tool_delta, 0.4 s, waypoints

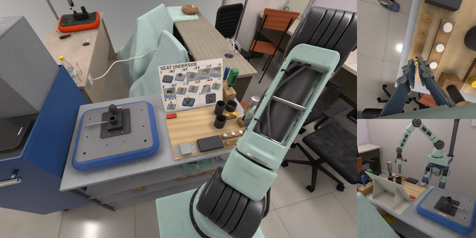R 378 701 447, 0 100 0, -68 0 73, 9. Base. Camera 773, 0 78 62, 100 0 0

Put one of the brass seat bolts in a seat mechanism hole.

R610613478500501471491 B500500500
